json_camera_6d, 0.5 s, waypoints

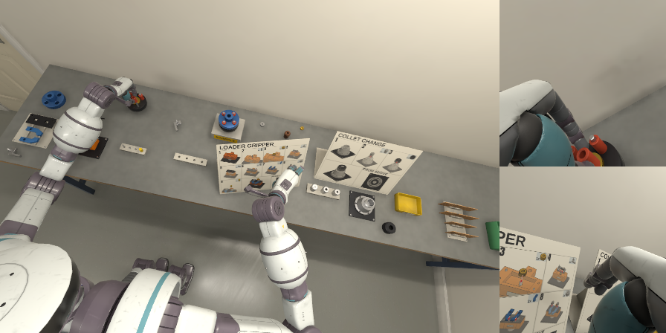R 149 62 987, 12 10 99, 67 -74 -1, 119, tips 21 -14 152, 30 130 154, 6 130 155. L -593 -351 1183, -10 20 98, -13 97 -21, 5, tips 21 -40 153, 24 -75 155, 9 -55 79. Base. Camera 1169, 11 -35 -93
{"right": {"position": [0.149, 0.062, 0.987], "rotation": [-0.735, -0.661, 0.154, 0.668, -0.744, -0.010], "gripper": 0.119, "thumb": [0.021, -0.014, 0.152], "index": [0.030, 0.130, 0.154], "middle": [0.006, 0.130, 0.155]}, "left": {"position": [-0.593, -0.351, 1.183], "rotation": [0.986, 0.147, 0.072, -0.130, 0.969, -0.210], "gripper": 0.005, "thumb": [0.021, -0.040, 0.153], "index": [0.024, -0.075, 0.155], "middle": [0.009, -0.055, 0.079]}, "base": [0.000, 0.000, 0.000]}

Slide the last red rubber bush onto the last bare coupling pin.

{"right": {"position": [0.149, 0.062, 0.988], "rotation": [-0.735, -0.661, 0.154, 0.668, -0.744, -0.010], "gripper": 0.119, "thumb": [0.021, -0.013, 0.152], "index": [0.030, 0.130, 0.154], "middle": [0.006, 0.130, 0.155]}, "left": {"position": [-0.594, -0.350, 1.187], "rotation": [0.986, 0.147, 0.072, -0.129, 0.969, -0.209], "gripper": 0.000, "thumb": [0.022, -0.049, 0.150], "index": [0.025, -0.066, 0.152], "middle": [0.009, -0.055, 0.079]}, "base": [0.000, 0.000, 0.000]}
